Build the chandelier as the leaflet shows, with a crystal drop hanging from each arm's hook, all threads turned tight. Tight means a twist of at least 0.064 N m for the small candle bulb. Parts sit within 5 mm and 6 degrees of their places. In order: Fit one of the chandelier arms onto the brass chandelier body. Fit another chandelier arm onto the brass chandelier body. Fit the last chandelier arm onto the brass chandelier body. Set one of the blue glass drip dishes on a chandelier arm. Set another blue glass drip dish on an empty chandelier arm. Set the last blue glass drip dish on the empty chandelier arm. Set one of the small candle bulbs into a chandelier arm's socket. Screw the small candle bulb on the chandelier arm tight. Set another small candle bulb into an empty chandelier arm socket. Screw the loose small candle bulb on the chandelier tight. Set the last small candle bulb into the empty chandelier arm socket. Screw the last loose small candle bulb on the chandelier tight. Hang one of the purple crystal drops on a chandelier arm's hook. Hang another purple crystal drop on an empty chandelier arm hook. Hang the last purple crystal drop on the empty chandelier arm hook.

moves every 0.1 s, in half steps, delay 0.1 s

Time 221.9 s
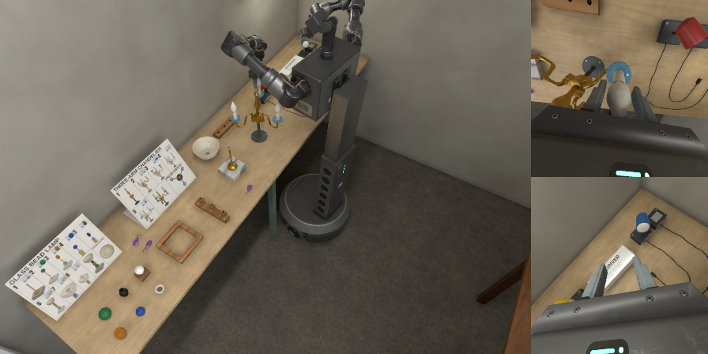C553 R556854813477577559594501535046e627777784 L479860693501600497562502579045e453758648

L500500500500500500497
hold
hold
hold
L500500498500500500497
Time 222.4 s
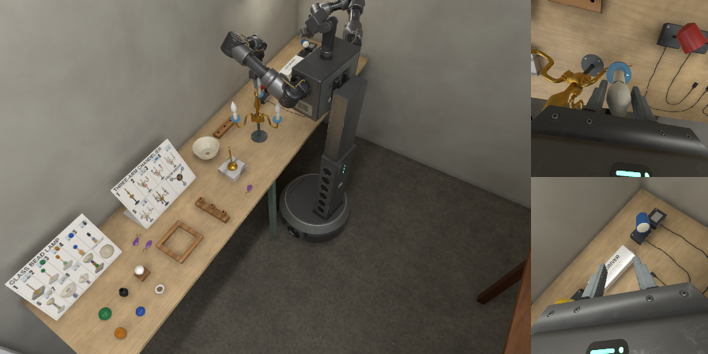C553 R556854813477577559594501535046e627777784 L479860693502600497560502580042e453758648

hold
L500498500500500500497
L500498500
L500500500500500500497
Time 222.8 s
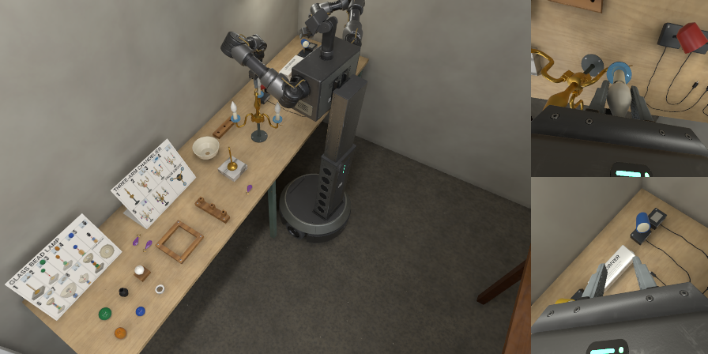C553 R556854813477577559594501535046e627777784 L479860693502600496560502580036e453758648

hold
L500500500500500500497
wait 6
L500502500
hold
hold
L500502498500528500500e508490503
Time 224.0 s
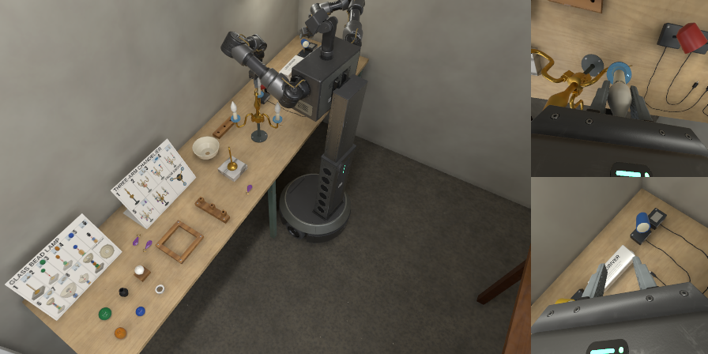C553 R556854813477577559594501535046e627777784 L479860693502600496560502580034e453758648

L500502498500556498500
L500502498502572498500
L500502498502572498500
L500502498501570496500
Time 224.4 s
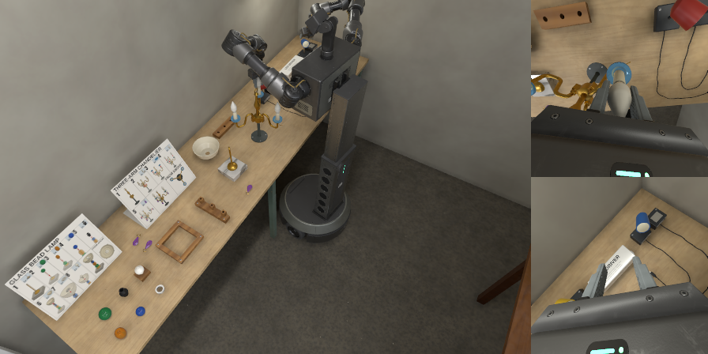C553 R556854813477577559594501535046e627777784 L479860693501600497584501554034e454756649

L498502498501568496500e510488503
L498502500500566498500
L500502498500562498500
L500502498500552498500
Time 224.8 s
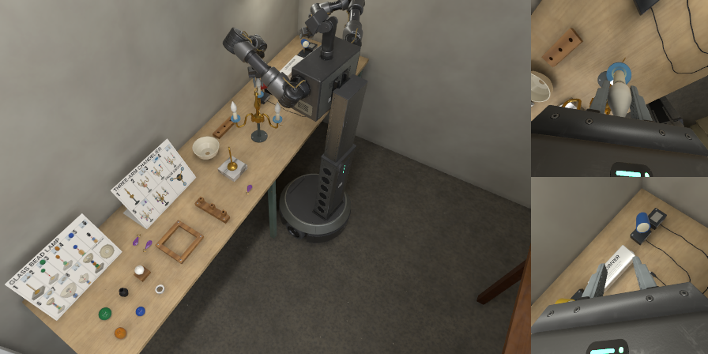C553 R556854813477577559594501535046e627777784 L479860693501600496600499510034e456754649

L500502498502544498500
L498502498502538498500
L498500498500534498500
L498502498500522500500
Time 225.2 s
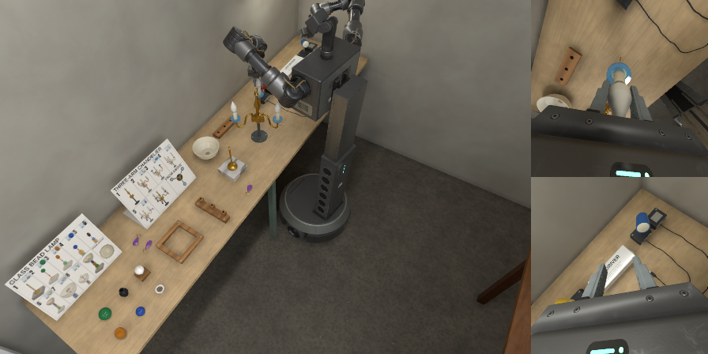C553 R556854813477577559594501535046e627777784 L479860693501600497598498480034e457753649

L500502500500510500500
hold
hold
L498500500500500500521
hold
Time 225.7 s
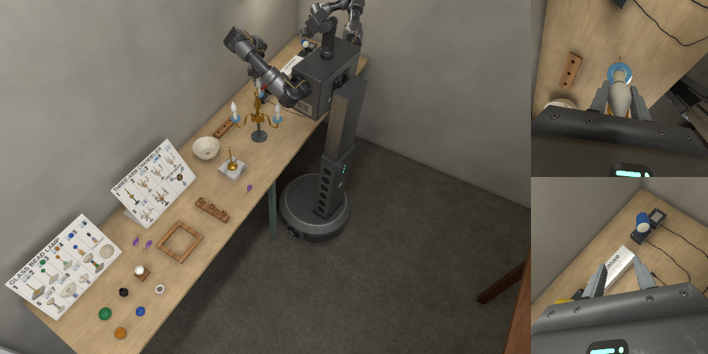C553 R556854813477577559594501535046e627777784 L479860693501600497596498474034e457752650

hold
hold
hold
hold
R489502490500492498500 L500480500
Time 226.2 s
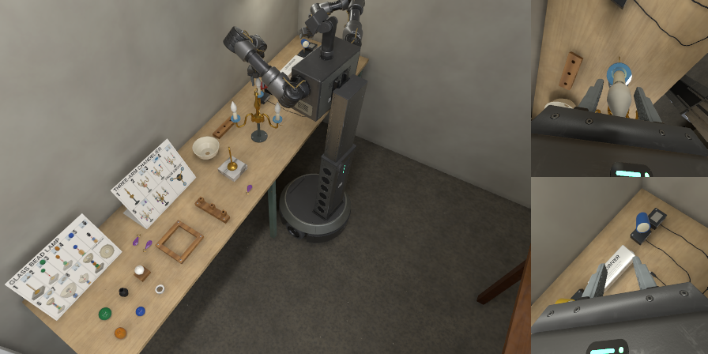C553 R556854813477577559594501535046e627777784 L479860693501600497596498474055e457752650

R476506481500482498500 L498460498
R462510467501472496500 L487442490504496501500
R453512457501466496500 L475436478510490501500e488452438
R446512450501460496500 L455432463516482500500e472452407
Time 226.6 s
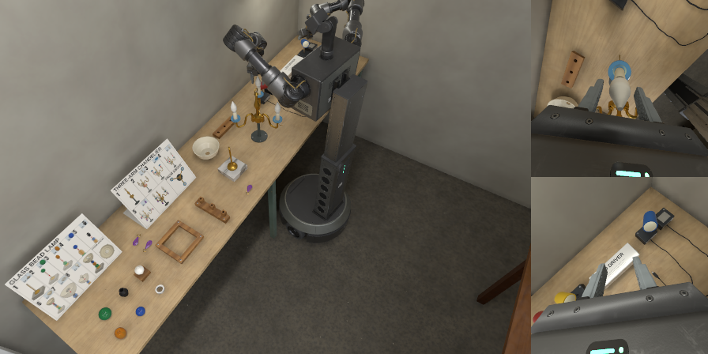C553 R552855809472578556589500545046e627778784 L478853693501600497597498474055e457748646

R447512448499460496500 L438436451522476501500e461460384
R447512446499458494500 L426438448526474502500
R447512444499458494500 L422442449528474502500
R451512445501458496500 L417448454528476502500e458506361
